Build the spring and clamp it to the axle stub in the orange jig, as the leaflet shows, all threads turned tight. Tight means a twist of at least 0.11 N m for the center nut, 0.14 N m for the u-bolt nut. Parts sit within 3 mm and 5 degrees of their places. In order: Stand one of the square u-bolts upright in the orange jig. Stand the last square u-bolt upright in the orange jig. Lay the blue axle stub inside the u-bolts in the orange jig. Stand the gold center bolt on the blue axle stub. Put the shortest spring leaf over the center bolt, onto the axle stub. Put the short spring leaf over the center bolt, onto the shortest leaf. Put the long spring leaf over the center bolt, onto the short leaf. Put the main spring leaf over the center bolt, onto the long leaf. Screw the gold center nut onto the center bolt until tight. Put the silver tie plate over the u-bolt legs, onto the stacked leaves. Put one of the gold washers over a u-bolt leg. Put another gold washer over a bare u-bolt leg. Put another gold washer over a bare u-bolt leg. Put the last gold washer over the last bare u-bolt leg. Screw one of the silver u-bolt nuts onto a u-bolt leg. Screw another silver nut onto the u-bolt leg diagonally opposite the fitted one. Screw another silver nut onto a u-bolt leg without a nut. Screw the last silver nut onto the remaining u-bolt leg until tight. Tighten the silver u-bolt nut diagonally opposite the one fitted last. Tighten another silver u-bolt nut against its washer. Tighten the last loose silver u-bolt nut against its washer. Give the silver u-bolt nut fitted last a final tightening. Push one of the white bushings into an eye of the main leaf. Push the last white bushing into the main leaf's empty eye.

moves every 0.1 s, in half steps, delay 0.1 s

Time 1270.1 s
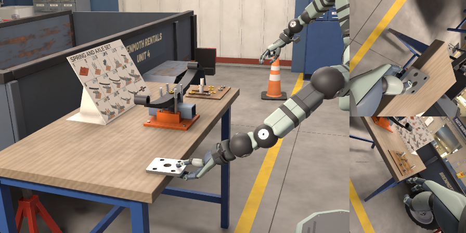C520 R615619756501600500400501510035t516552596i537597597m504600604r492535550e675528714 L496640535406485531514401496010t514452600i520430605m504429606r489426602e602581531

L504494500501500506500t499498497m499508498
Lt500497496i500507499m500508498
L503494502501500503500t501495495m501506498
L503494502t502494494m501504499
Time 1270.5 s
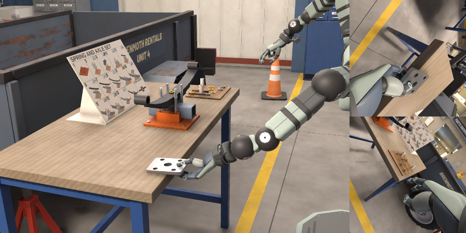C520 R615619756501600500400501510035t516552596i537597597m504600604r492535550e675528714 L496640535407482531517402495008t513454598i519433605m503433605r489426602e602583530

Lt503491493m502503500
Lt504488493m502501501
Lt505486492m501501501
hold
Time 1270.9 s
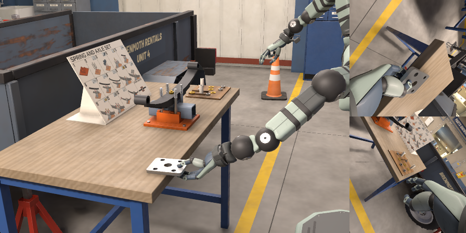C520 R615619756501600500400501510035t516552596i537597597m504600604r492535550e675528714 L496641535407482531517402495008t515451596i520431605m505430605r489426602e602583530

hold
hold
hold
L502490504
hold
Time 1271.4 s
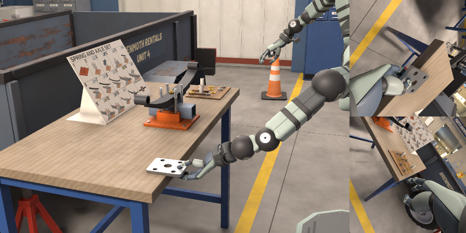C520 R615619756501600500400501510035t516552596i537597597m504600604r492535550e675528714 L496640535407482531517402495007t517448595i520429605m505428606r489426602e602583530

L503490502
hold
hold
L503494502
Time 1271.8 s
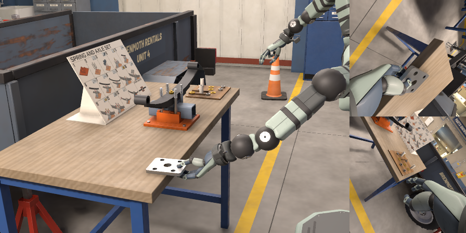C520 R615619756501600500400501510035t516552596i537597597m504600604r492535550e675528714 L496640535407482531517402495008t517448596i520428605m505427606r489426602e603583530

L503492502
L503490502
L503488502
L503488502
L503484502
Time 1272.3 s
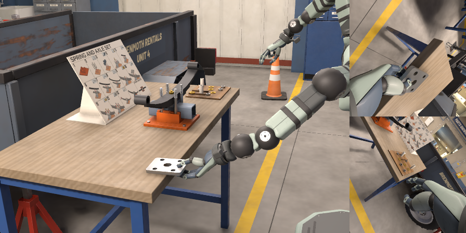C520 R615619756501600500400501510035t516552596i537597597m504600604r492535550e675528714 L496639535407482531517402495008t517448596i520428605m505427606r489426602e603582530

Lt498506503
L503488502t498508504
L503490502t497510505
Lt498506503
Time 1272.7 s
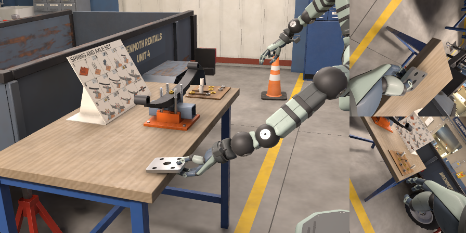C520 R615619756501600500400501510035t516552596i537597597m504600604r492535550e675528714 L496638535407482531517402495011t516453598i520430605m505429606r489426602e603581530

Lt499500500m499503499
Lt501495498
Lt502494497
Lt502495498
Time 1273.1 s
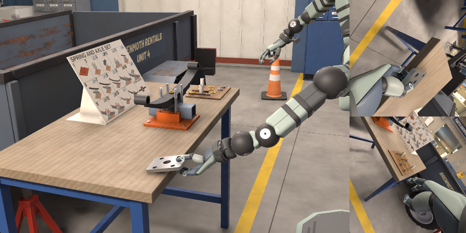C520 R615619756501600500400501510035t516552596i537597597m504600604r492535550e675528714 L496637536407482531517402495012t514457600i520433605m504432605r489426602e603581530

Lt502492496m499503500
Lt502489493
Lt503487491
hold
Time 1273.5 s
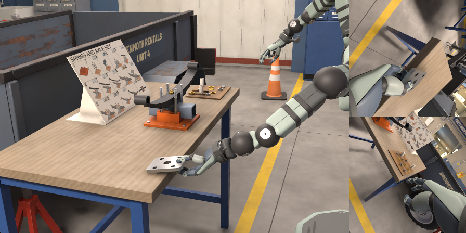C520 R615619756501600500400501510035t516552596i537597597m504600604r492535550e675528714 L496637535407482531517402495010t515454599i520432605m503431605r489426602e603581530

Lm500504499
Lt502489492
Li498508501m500510500
Li498507501
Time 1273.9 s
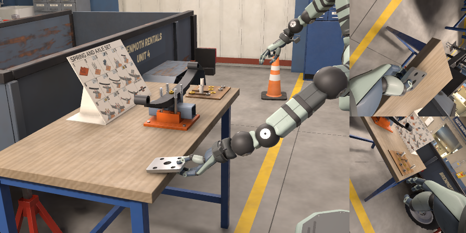C520 R615619756501600500400501510035t516552596i537597597m504600604r492535550e675528714 L496638535407482531517402495009t516451597i520430604m503429605r489426602e603581530

Li498508501
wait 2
Lt502491493
Li499508501
hold
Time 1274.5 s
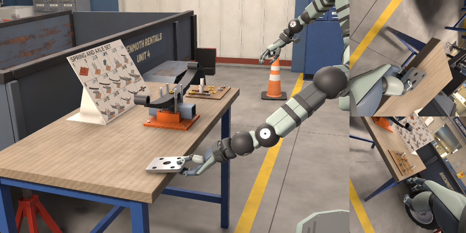C520 R615619756501600500400501510035t516552596i537597597m504600604r492535550e675528714 L496638535407482531517402495009t516450597i519429606m503428607r489426602e603581530

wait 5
L504494500
hold
hold
hold
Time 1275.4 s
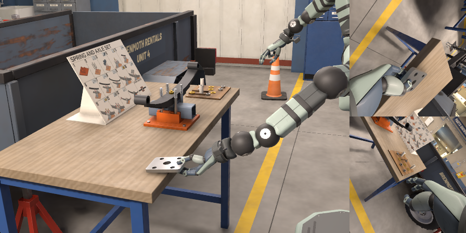C520 R615619756501600500400501510035t516552596i537597597m504600604r492535550e675528714 L496638535407482531517402495009t516450596i518428607m503428607r489426602e603581530

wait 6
Lt499502502r500512500
hold
Lt499503503i499508501r500511500
Lt500498500r500512499
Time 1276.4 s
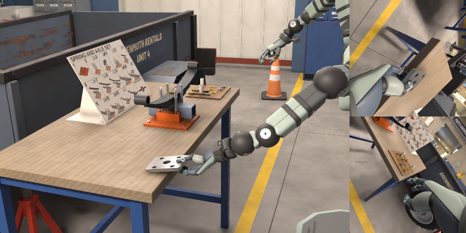C520 R615619756501600500400501510035t516552596i537597597m504600604r492535550e675528714 L496637535407482531517402495011t515454599i518431607m503431607r489432603e603581530

Lt501493496i499505500r501513498
Lt502489494i499505500m500507500r501513497
Lt501488493i499505500m500507500r501513496
hold
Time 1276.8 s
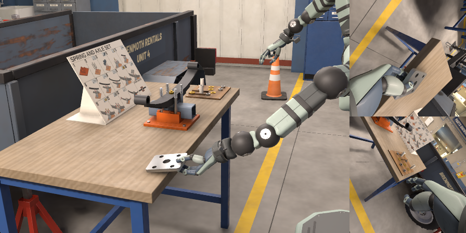C520 R615619756501600500400501510035t516552596i537597597m504600604r492535550e675528714 L496637535407482531517402495009t515456600i517433608m503435607r489438603e603581530

hold
Lt501486489i500507500m500507499r500495501
Lt502482485i499507500r501492502
Lt503480481i499508500m501508499r501490502
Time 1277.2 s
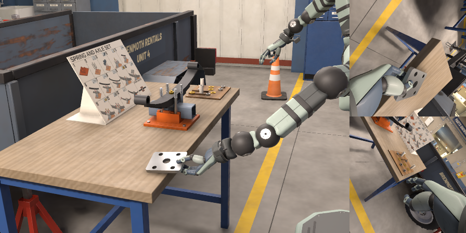C520 R615619756501600500400501510035t516552596i537597597m504600604r492535550e675528714 L496638535407482531517402495007t516453599i516431608m502435608r489439602e603581530

Lt504478478r502494501
Lt505478476r501501500
Lt504480479r500505499
hold
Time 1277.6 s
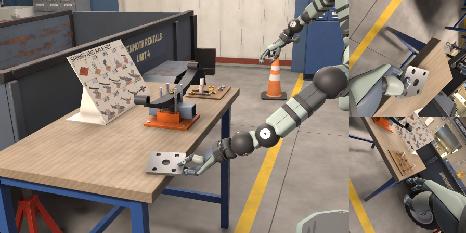C520 R615619756501600500400501510035t516552596i537597597m504600604r492535550e675528714 L496638535407482531517402495004t517446592i515426608m503431609r491433603e603581530

hold
Lt498501502r499507499
Lt498499501r499510498
Lt499497500r499513497
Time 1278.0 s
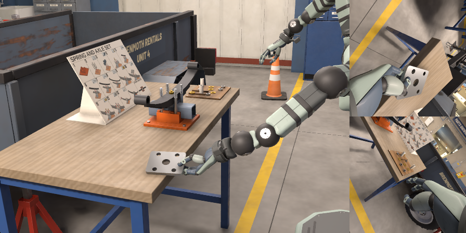C520 R615619756501600500400501510035t516552596i537597597m504600604r492535550e675528714 L496637535407482531517402495005t517446593i515426608m503431609r490435603e603581530

Lt499494498i500510500r500512497
Lt500489495r499500499
Lt500485491r500486501
Lt501482486r502486501
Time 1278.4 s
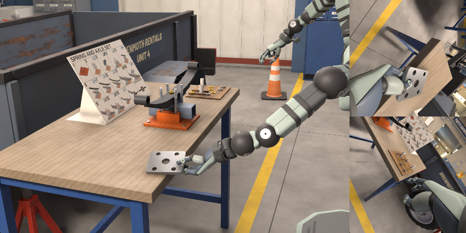C520 R615619756501600500400501510035t516552596i537597597m504600604r492535550e675528714 L496637535407482531517402495006t517450598i514430608m503434609r488440602e603581530

Lt501481483i500508500r505486500
Li500510501m501513498r501488499
Lt501485487i500512501r499495500
Lt501486488r498499500
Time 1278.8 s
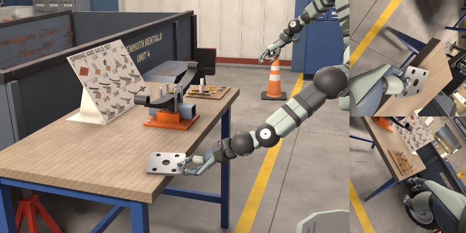C520 R615619756501600500400501510035t516552596i537597597m504600604r492535550e675528714 L496638535407482531517402495005t516446595i514426608m503430609r491424602e603581530

hold
hold
hold
L504494500
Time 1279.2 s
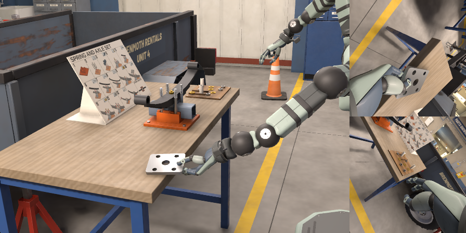C520 R615619756501600500400501510035t516552596i537597597m504600604r492535550e675528714 L496638535407482531517402495006t516448596i514427608m503430609r489423602e603581530

L507494500501502503500
L510494499502504501500
L511494498502506501500
L511494498501506503500
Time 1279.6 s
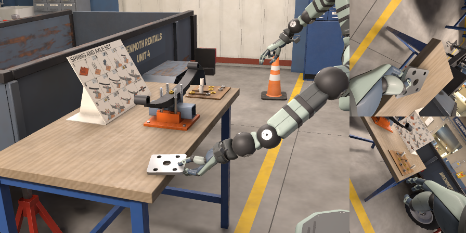C520 R615619756501600500400501510035t516552596i537597597m504600604r492535550e675528714 L497638535407482533517402494006t515448596i514427608m503430609r489423602e604581530

L511494498501506503500
L511494498
L510494499500504500500
L509494501
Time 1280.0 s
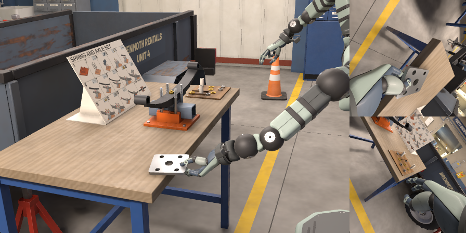C520 R615619756501600500400501510035t516552596i537597597m504600604r492535550e675528714 L499638534408482536517402494006t516448596i514427608m503430609r489423602e605582529

L506494502499502497500
L503496502498502492500
L502496501496500488500
L501498503494500487500
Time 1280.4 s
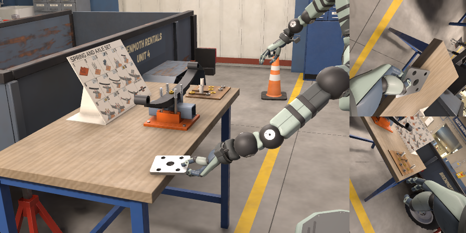C520 R615619756501600500400501510035t516552596i537597597m504600604r492535550e675528714 L499638534408487538512401495006t515448596i514428608m503430609r489423602e605581529

L501496503494500487500
L501498503496500488500
L502498501495500490500
L502498501497500491500
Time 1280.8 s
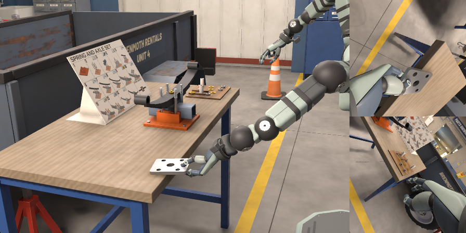C520 R615620756501600500400501510035t516552596i537597597m504600604r492535550e675528714 L499639534408496538503400499006t514448596i514428608m503430609r489423602e603577532

L502498501498500492500
hold
hold
hold
hold
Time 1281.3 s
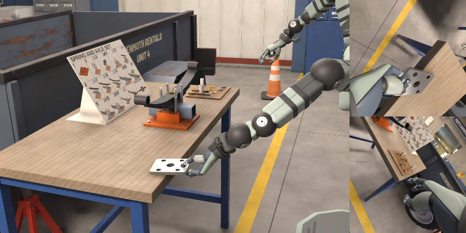C520 R615619756501600500400501510035t516552596i537597597m504600604r492535550e675528714 L498639534408502538498400501006t514448597i514428608m503431609r489423602e602576533

hold
Lt496512506i501491499m500489499r500497500
Lt495520508i503494499m500492498
Lt495527509i504494499m501493497
L503498502498500499500t498512504i505494499m500493498
Lt501496499i503494499m500497500
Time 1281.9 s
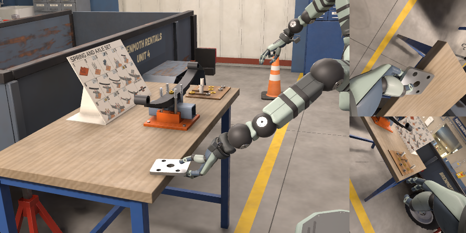C520 R615619756501600500400501510035t516552596i537597597m504600604r492535550e675528714 L498640534408502538498400500028t510464604i517423607m503424607r489420602e602576533

Lt502487496i500494498
Li496494497
Lt501493497i492495497m500501500
Li494496498
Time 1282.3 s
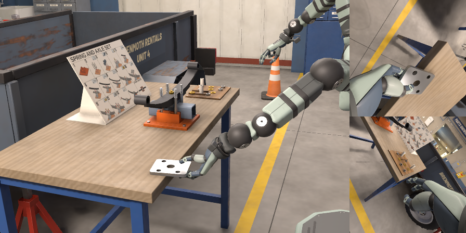C520 R615619756501600500400501510035t516552596i537597597m504600604r492535550e675528714 L499640535408503538498400501030t511461603i519416606m503420607r489420602e601576533

Li496496498
Li497496498
Li496496498
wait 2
L503498499m501500499
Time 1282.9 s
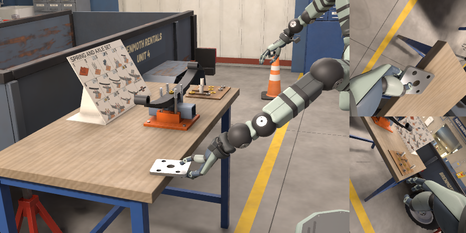C520 R615619756501600500400501510035t516552596i537597597m504600604r492535550e675528714 L499640535408503538498400501026t511456600i511414605m502421607r489420602e601576533

L501500498t501500500
hold
Lm501501499
L503496502
Lt500501500
L502498501499496502500m501500500
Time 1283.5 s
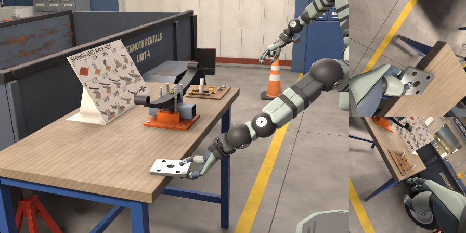C520 R615619756501600500400501510035t516552596i537597597m504600604r492535550e675528714 L498640534408503538498400501027t512456600i510412604m502420605r489420602e601576533

L497498501499492502500
L494498501500490500500
L494498501502488501500
L496500500502488501500
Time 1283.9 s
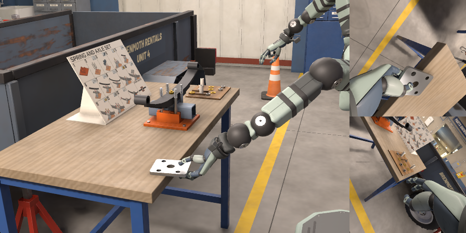C520 R615619756501600500400501510035t516552596i537597597m504600604r492535550e675528714 L497640534406502534498400501029t512457600i510412604m502420605r489420602e601576534

L494500498499488502500
L493498500499490502500
L496498502500492500500
L497498501500494500500
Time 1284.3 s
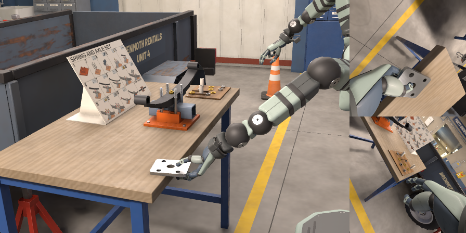C520 R615619756501600500400501510035t516552596i537597597m504600604r492535550e675528714 L495640534403501526499400501029t512457600i510412604m502420605r489420602e600575535

L498498499500494500500
L500498500502494501500
hold
hold
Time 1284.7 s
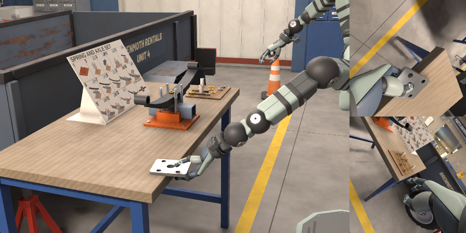C520 R615619756501600500400501510035t516552596i537597597m504600604r492535550e675528714 L495641533402501522499400500029t512457600i510412604m502420605r489420602e599575536

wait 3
Lt502494497i506495499m501509500r500508500
Li507501501
Li507502501
Li503505502
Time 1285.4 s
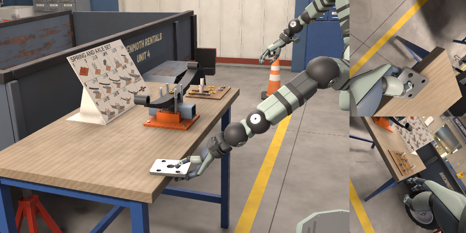C520 R615619756501600500400501510035t516552596i537597597m504600604r492535550e675528714 L495641533402501521499400500023t513453599i515410604m503426605r489426602e599575536

Li501506502
Li500506502
Li500502501
L502496501i501496499
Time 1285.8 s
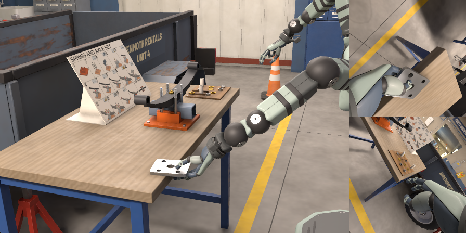C520 R615619756501600500400501510035t516552596i537597597m504600604r492535550e675528714 L495641533402501521499400500016t514451598i518417606m503428605r489428602e599575536

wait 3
Lm501501500
Li500499500m501502500
L502498504m501503500
L501498506m501504499
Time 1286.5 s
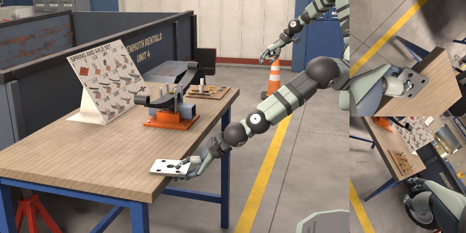C520 R615619756501600500400501510035t516552596i537597597m504600604r492535550e675528714 L494641533402501521499400500018t514451597i519413605m503428605r489428602e599575536

L500496507m500503499
L500496507
L503496507m498502499
Lm497501500
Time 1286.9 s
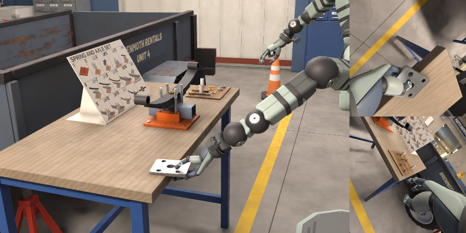C520 R615619756501600500400501510035t516552596i537597597m504600604r492535550e675528714 L494641534402501521499400500017t514451597i519413605m504430605r489428602e599575536

Li501498499
Lm498500501
L502496501m500500501
Li500497499m503500501
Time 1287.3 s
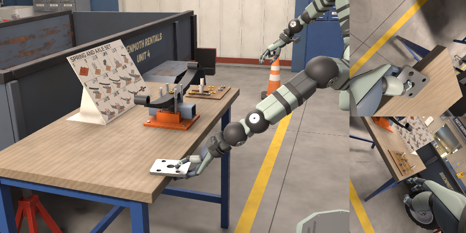C520 R615619756501600500400501510035t516552596i537597597m504600604r492535550e675528714 L494641535402501521499400500017t514451597i519413605m501429605r489428602e599575536

Lm505501501
Li500497499m505501500
Lm504502499
Li501499500m501502498
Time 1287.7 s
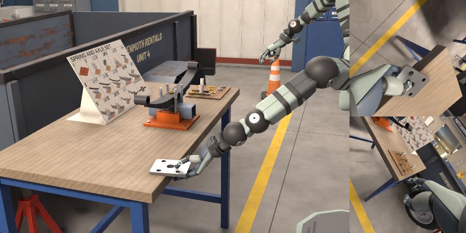C520 R615619756500600500400501510035t516552596i537597597m504600604r492535550e675528714 L494641535402501521499400500019t514451597i519411604m505428606r489428602e599575536

Li499500500m498501498
Li499503501m495502498
Li499504501m495502498
Li499505502m495503500
Li500505501m496503501
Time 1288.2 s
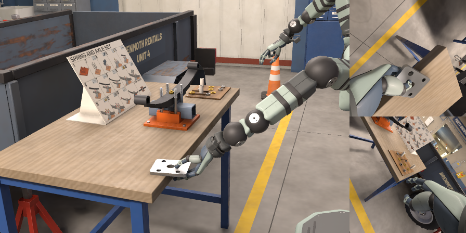C520 R615619756501600500400501510035t516552596i537597597m504600604r492535550e675528714 L494641535402501521499400500018t514451597i519412605m504429604r489428602e599575536

Li500505501m498503503
Lm502503503
Li500504501m505502503
Li499504500m505502500
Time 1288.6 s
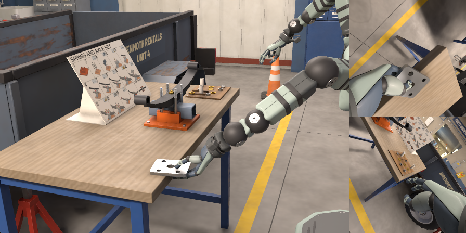C520 R615619756501600500400501510035t516552596i537597597m504600604r492535550e675528714 L494641535402501521499400500015t514451597i518419606m500429606r489428602e599575536

Lm505502498
Li499501500m505498498
Li500503500m503496497
Li500504500m499496497
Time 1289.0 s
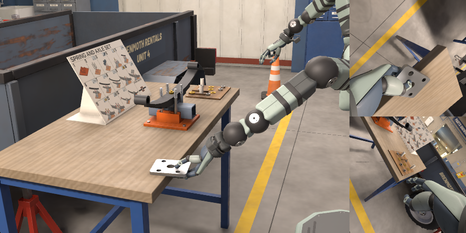C520 R615619756501600500400501510035t516552596i537597597m504600604r492535550e675528714 L494641535402501521499400500013t514451597i518422606m506429606r489428602e599575536

Li500501499m496499498
Li500505500m496502501
Li500506500
Li500507500
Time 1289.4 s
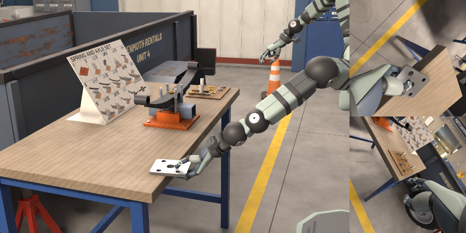C520 R615619756501600500400501510035t516552596i537597597m504600604r492535550e675528714 L494641535402501521499400500013t514451597i518425606m505426604r489428602e599575536

Li500505499
Lm500501500
hold
Li499504499
Li499506499
Li499507499
hold
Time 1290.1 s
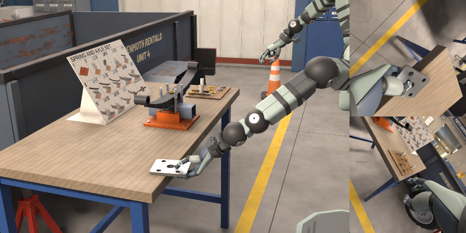C520 R615619756501600500400501510035t516552596i537597597m504600604r492535550e675528714 L494641535402501521499400500009t514451597i517431605m503429605r489428602e599575536

Li500507500
Li501507501
Lt501494496i502508501m500502500
hold
Lt502493494
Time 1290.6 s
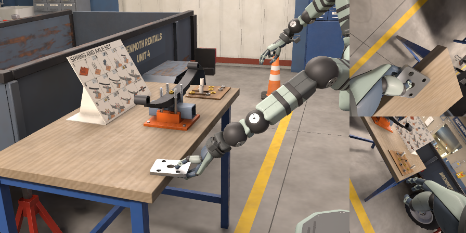C520 R615619756501600500400501510035t516552596i537597597m504600604r492535550e675528714 L494641535402501521499400500007t514450597i519431606m503429605r489428602e599575536

Lt503490492i499508499m500503500
Lt504488489i498507499m500504500
Lt505486487i497506499m500506500
Lt506485486i497506499m501507500
Lt506484485m501509499
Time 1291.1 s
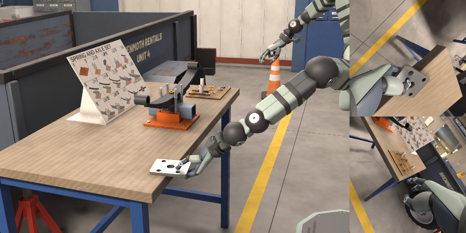C520 R615619756500600500400501510035t516552596i537597597m504600604r492535550e675528714 L494641535402501521499400500005t516447594i518430606m503429606r489428602e599575536

hold
hold
hold
L502494501
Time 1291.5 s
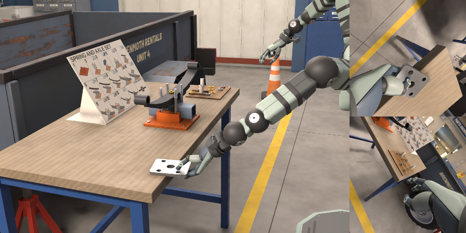C520 R615619756500600500400501510035t516552596i537597597m504600604r492535550e675528714 L494640535402501521499400500004t517446593i516429605m504429606r489428602e599575536

L502492501500500500500
L502490501
L499490502t500500501i503505500m499504499r501502500
L499488502t500500502i504508501m498507498r501504500
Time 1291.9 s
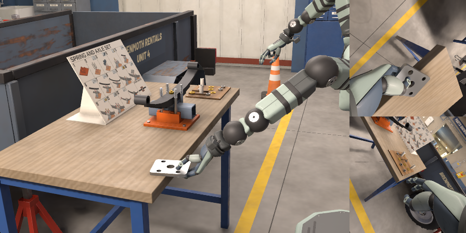C520 R615620756501600500400501510035t516552596i537597597m504600604r492535550e675528714 L494640535402502521499400500005t517445593i516428605m504428606r489427602e599574536

Li504511500m498509497r501505500
Li502512500m498511497r501506499
L502492504t500496497i500514498m499512497
Lt500492494i497513498m501512498r500503499
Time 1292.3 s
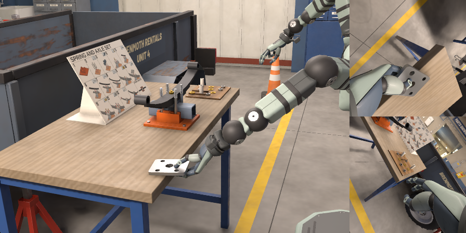C520 R615619756501600500400501510035t516552596i537597597m504600604r492535550e675528714 L494640535402501521499400500006t517450597i521431606m502431604r490430602e599574537

hold
hold
L503494502501500506500t500492493i498498499m502499501r499495501
L506494502502500508500t501489490i497498500m504498502r498493501
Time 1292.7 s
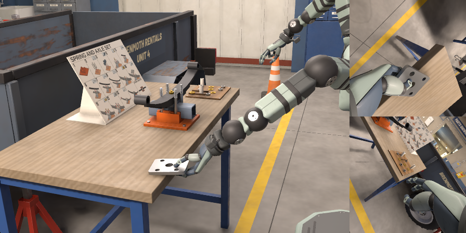C520 R615619756501600500400501510035t516552596i537597597m504600604r492535550e675528714 L493639535402501521499400500006t516450597i518432605m502432605r490431601e599574537

L507494500502500511500t502487487i496498500m505498502r498493501
L506494499501500513500t503488487i497504500m504504501
L504496500502500511500t503490490i499511500m501510499r500502500
L506496502502500508500t502493495i500513500r501505500
